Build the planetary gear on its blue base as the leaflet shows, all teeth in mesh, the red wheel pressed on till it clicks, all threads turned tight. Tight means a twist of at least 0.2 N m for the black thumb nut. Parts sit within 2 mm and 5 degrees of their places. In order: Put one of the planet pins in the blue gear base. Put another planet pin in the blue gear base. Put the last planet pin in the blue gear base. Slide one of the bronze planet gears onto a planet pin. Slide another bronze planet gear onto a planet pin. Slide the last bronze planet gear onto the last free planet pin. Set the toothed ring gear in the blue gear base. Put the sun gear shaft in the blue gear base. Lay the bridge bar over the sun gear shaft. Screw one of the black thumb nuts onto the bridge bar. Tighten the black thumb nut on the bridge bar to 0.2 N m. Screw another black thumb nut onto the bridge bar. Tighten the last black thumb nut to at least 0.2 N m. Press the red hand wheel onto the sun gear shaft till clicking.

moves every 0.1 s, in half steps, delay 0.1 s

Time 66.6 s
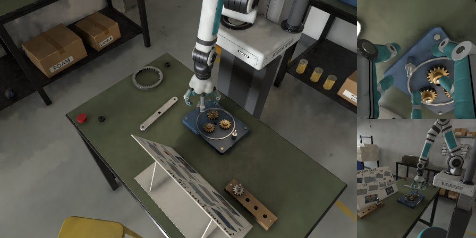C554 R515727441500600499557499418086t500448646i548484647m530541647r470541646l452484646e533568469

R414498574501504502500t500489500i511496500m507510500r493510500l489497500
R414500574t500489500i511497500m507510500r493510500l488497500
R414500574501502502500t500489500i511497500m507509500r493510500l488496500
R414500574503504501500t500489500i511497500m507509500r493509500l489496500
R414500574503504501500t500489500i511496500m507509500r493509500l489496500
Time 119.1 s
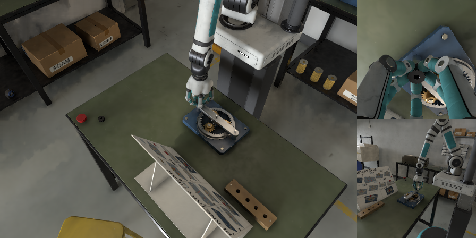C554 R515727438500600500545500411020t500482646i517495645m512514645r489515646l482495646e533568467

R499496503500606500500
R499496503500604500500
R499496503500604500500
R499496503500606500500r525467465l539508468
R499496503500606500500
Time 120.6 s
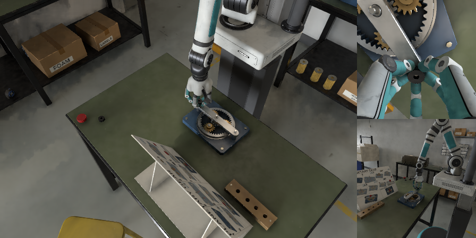C554 R515727437500600500430500572020t500482646i517495645m511515645r488515646l482494646e533568467

R500496506500604500500
R499496504500604500500
R501496504500606500500
R501496504500590500500t500519489i475508483m483481484r518478481l526506483
R501496504500552500500t500503499i495501498m497496498r504496498l505501498
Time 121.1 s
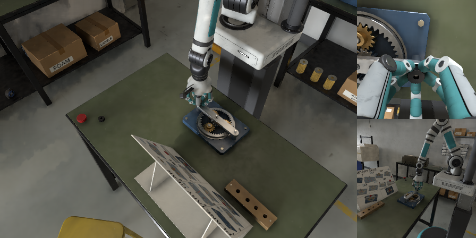C554 R515727438500600500520500598021t500482646i517495645m510515645r488515646l482494646e532568467

R501496504501520502500t500499500i500499500m501500500r500501500l500499500
R501496504501506502500i500500499
R501498504500504500500t500500499i500501499m500501499r500500499l500500499
R499498504500506500500t500500499i500501499r500500499l500500499
R499498504500488500500t500498499i502500499m501503499r498502499l497499499
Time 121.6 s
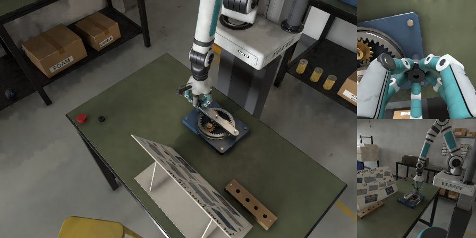C554 R515727438500600500537500593026t500479647i519494646m513516646r487517647l480493646e533568467

R501498502500446500500t500497499i503500499m501503500r498502500
R501498502500410500500m501502500
R501498502500396500500t500499500
R499498503499394498500i502499501m501501501r500501500l499500501
R499498503499394498500t500499501r500502500
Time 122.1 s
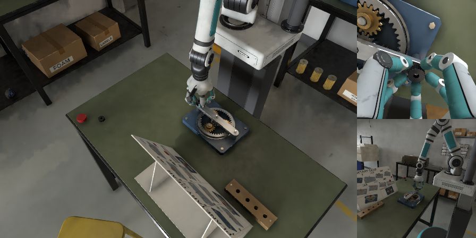C554 R515727438500600500473500596031t500476646i522494645m513519645r485518646l477492646e533568467

R499500503500394500500m501501501
R501500502500394500500i501499501
R501498502500396500500
R499498503500396500500m500501500
R499498504500394500500
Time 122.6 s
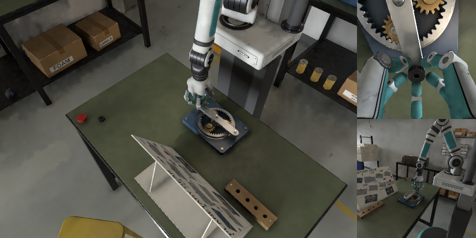C554 R515727438500600500405500530033t500475647i524492646m514519646r485520646l476492647e533568467

R501498504500394500500
R501498502499394498500
R501498502499394498500
R499498503500396500500
R499498503500396500500
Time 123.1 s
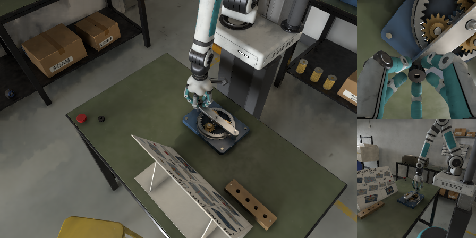C554 R515727438500600500422500437034t500475647i524492647m514520646r485520646l476492647e533568467

R501500502500394500500
R501500502500394500500
R501498502500394500500
R499498503500394500500
R499498504500394500500
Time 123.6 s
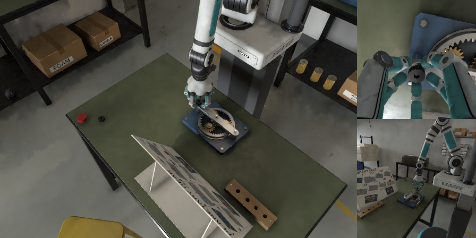C554 R515727438500600500510500400034t500475647i524492647m514520646r485520646l476492647e533568467

R499498504500396500500
R501498502500396500500
R501500502500394500500
R501500502500394500500
R499498503500394500500
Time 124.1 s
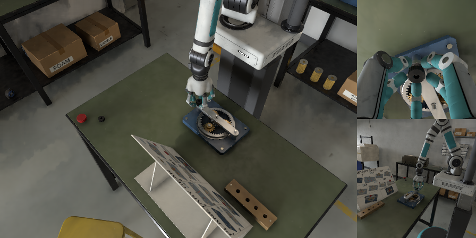C554 R515727438500600500588500453034t500475647i524492647m514520646r485520646l476492647e533568467

R499498503500394500500
R499498504499394498500t500502500i498500500m500499500r501499500l502500500
R501498504499394498500t500505500i495501500m498496500r502497500l505501500
R501498502498400501500t500505500i495502500
R501498502498434501500t500505500i495502500m497496500r503496500l505502500
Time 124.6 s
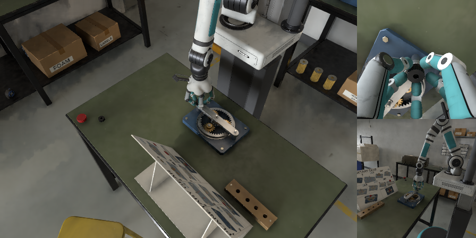C554 R515727438500600500588500548029t500478647i521493647m514518647r486519646l479493647e533568467

Rt500505500i495502500m497496500r503496500l500501500
R499498504500496500500t500500499i499500500m499500500
Rt500506497i492502496m495494496r504494497l509503496
Rt500518489i477507484m486480485r514481485l526508484
R501500502500506500500t500524485i470510477m482474478r519475477l532510477
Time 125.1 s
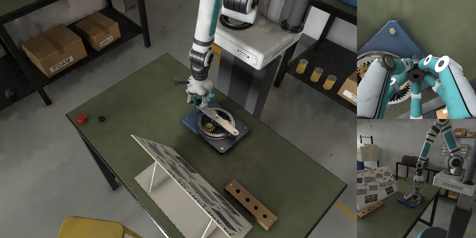C554 R515727438500600500577500564023t500480647i518494647m511516646r488516647l481494647e533568467

R501498502500540500500r518476479
R501498502500580500500i471509479m482477480
R499498503500600500500t500523485i470510477m480476478r518475478l532508477
R499498503500604500500t500526482i466512472m478473473r520471473l536508472
R501498502500604500500t500529479i463513467m475470468r523468468l540509467
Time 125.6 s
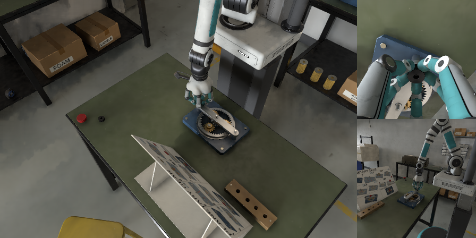C554 R515727438500600500599500511021t500482646i517494646m512514646r489515646l482495646e533568467

R499496503500606500500i462513467r523468467l540509466
R499496503500606500500
R499496503500604500500
R499496503500604500500
R499496503500606500500
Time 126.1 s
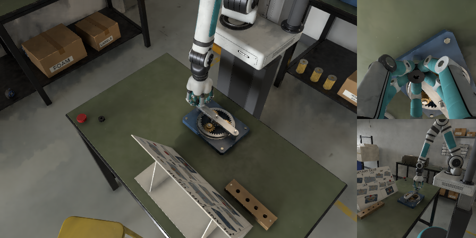C554 R515727438500600500565500424020t500482645i516495646m511514645r489515646l482495646e533568467

R499496503500606500500
R499496503500604500500
R499496503500604500500
R499496503500604500500
R499498503500604500500m474470468l540508467
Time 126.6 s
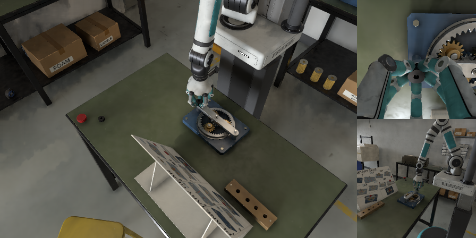C554 R515727438500600500473500404020t500482645i517495646m511514645r489515646l482495646e533568467

R499498503500606500500
R498496505500606500500
R498496505500604500500
R499496504500604500500
R499496504500604500500
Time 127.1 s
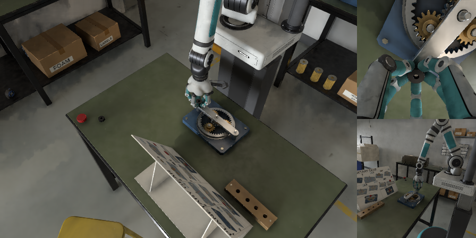C554 R515727438500600500402500479020t500482646i516495646m511514645r488515645l482494646e532569467

R499496504500604500500
R499496504500606500500
R500496506500606500500
R500496506500604500500
R500498506500604500500
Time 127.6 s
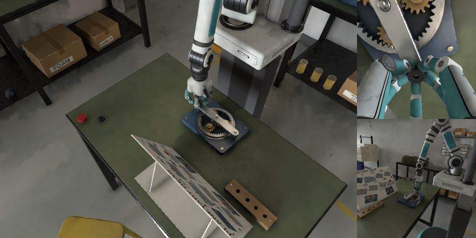C554 R515727438500600500421500562020t500482646i516495646m511514645r488514645l482494646e532569467

R500498506500604500500m475471469r525469467l540509466
R501496504500604500500
R501496504500606500500
R501496504500606500500t500528481i464511470m476471471r524470469l539509469
R501496504500580500500t500514492i481506488m487485488r513484487l521504487
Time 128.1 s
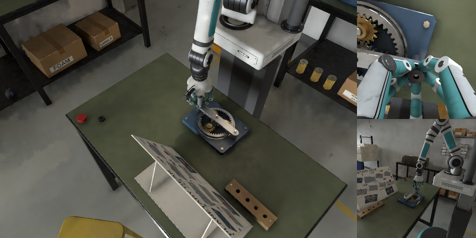C554 R515727438500600500508500600020t500482646i516495646m511514645r488515646l482494646e532569467

R501496504500540500500t500500499i499500500m499500500r500499500l501500500
R501498504500514500500t500499500i501500500m500501500r499500500l500499500
R501498504500506500500r500501500l500500499
R501498502500504500500t500500499i500501499m500500499r500500499l500500499
R501498502500504500500t500500499i500500499m500501499r499501499l500500499
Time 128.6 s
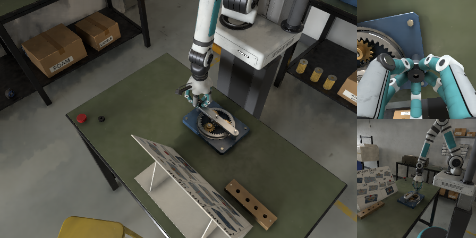C554 R515727438500600500537500593025t500479646i519494647m512516646r487516646l480493646e532568467

R499498504500476500500t500497499i502500499m501502499r498502499l497499499
R499498504500432500500i502500499m501502500r498502500
R501498502500404500500l498499500
R501498502500396500500i502499500
R499498503500394500500t500500501
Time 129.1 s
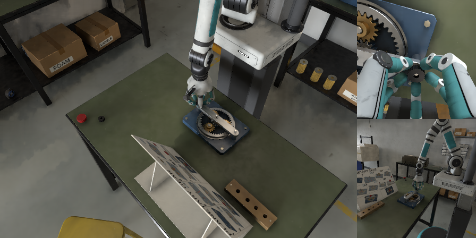C554 R515727438500600500486500599031t500476645i521494645m513518646r485518646l477492645e533568467

R499498503500394500500i502499501m501501501r500501501l499500501
R499500503500394500500t500499501m501502501
R501500502500394500500r500501501
R501498502500394500500r500501500
R501498504499396498500i501500500
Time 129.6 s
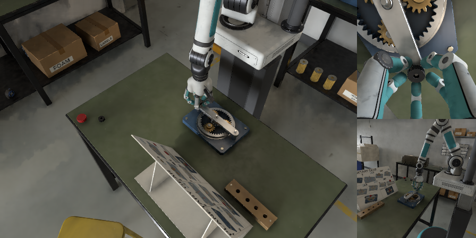C554 R515727438500600501410499543033t500475646i523493646m514520647r485520647l476492647e533569467

R499498504499396498500
R499498503500394500500
R501498502500394500500
R501498502500394500500
R499498503500394500500
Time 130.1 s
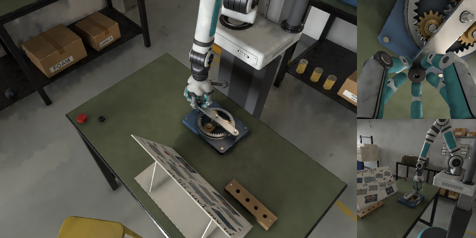C554 R515727438500600500414500448034t500475646i524493646m514520647r485520646l476492647e533568467

R499500503500394500500
R501500502500396500500
R501498502500396500500
R499498504500394500500
R499498504500394500500
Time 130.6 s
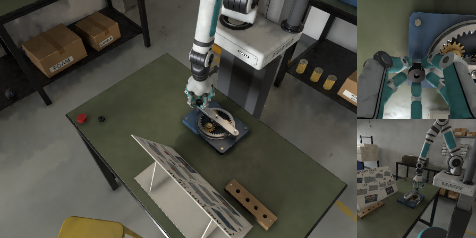C554 R515727438500600500495500400034t500475646i524493646m514520647r485520646l476492647e533568467

R501498502500394500500
R501498502500394500500
R501500502500394500500
R499500503500396500500
R499498503500396500500
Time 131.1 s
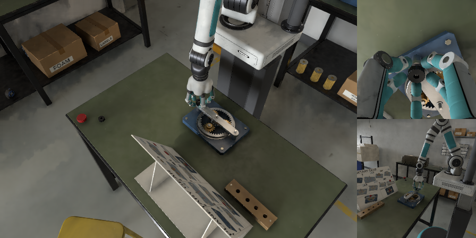C554 R515727438500600500581500442034t500475646i524493646m514520647r485520646l476492647e533568467

R499498504500394500500
R501498504500394500500
R501498502500394500500t500502500i498500500m499498500r501498500l503501500
R501498502500394500500t500505500i496501500m497496500r503496500l505501500
R499498503500408500500m497496500l505502500
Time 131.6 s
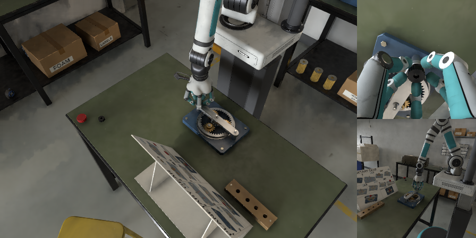C554 R515727438500600500594500535032t500476646i523493646m514519647r486519646l477493647e533568467

R499498504500448500500t500505500i496501500m497496500r503496500l505502500
Rt500505500i496501500m497496500r503496500l501500500
R501500504500498500500t500499500i496501501m500500499r501500500
Rt500503499i497501499m497496498r503497498l506502498
R501500502499512498500t500516491i482506488m487482487r513483487l522508487
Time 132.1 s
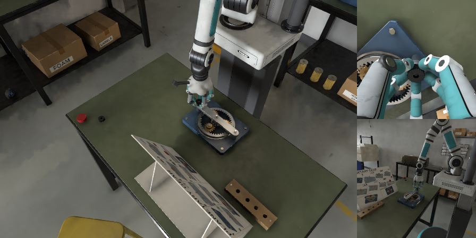C554 R515727438500600500577500564025t500479647i519494647m512517647r487517647l480493647e533568467

R499500503499552498500t500527482i468511474m479471474r521471474l535512473
R499498503500588500500t500532477i462513466m475466465r524466466l541513464
R501498502501602502500t500530478i464513468
R501496504500604500500m474468466l540510466
R501496502498606501500
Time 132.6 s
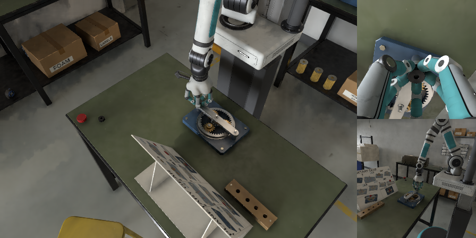C554 R515727438500600500600500505020t500482646i516494645m512513646r489515646l482496646e532569467

R499496503500606500500
R499496503500604500500
R499496503500604500500
R499496503500606500500m473469466l541509466
R499496503500606500500
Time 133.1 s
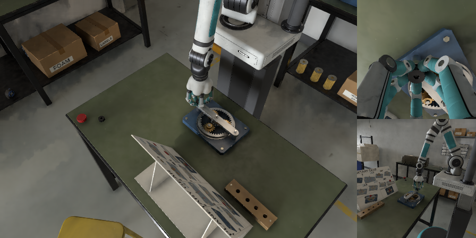C554 R515727438500600500560500420020t500482646i516494645m512514646r489515646l482495646e532569467

R499496503500604500500
R499496503500604500500
R499496503500604500500
R499496503500606500500
R499496503500606500500
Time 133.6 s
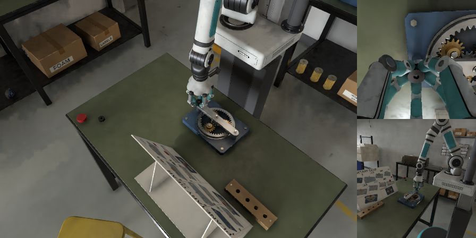C554 R515728438500600500467500406020t500482646i517495645m511514646r489515646l482495646e532569467

R499496503500604500500
R498496505500604500500m473470466l540509466
R498496505500606500500
R499496504500606500500
R499496504500604500500
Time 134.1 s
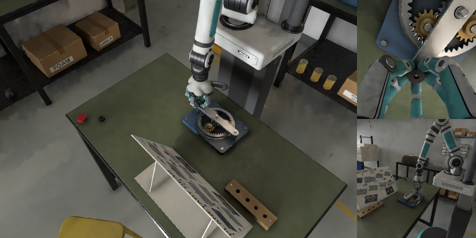C554 R515728438500600500403500475020t500482646i517495645m511514646r489515646l482494646e532569466

R499496504498604501500
R499496504498604501500
R499496504500606500500
R499498504500606500500
R500498506500604500500
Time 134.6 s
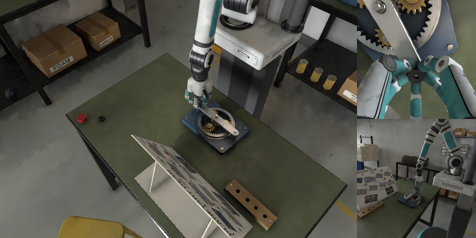C554 R515728438500600500425500566020t500482646i517495645m511514646r488514646l482494646e532569466

R500498506500604500500
R499498504500606500500m472470466l541508466
R499498504500606500500
R501498504501602502500t500525484i469510476m478474475r521472475l535507475
R501498504501570502500t500510495i487504493m490489493r509488493l515503493
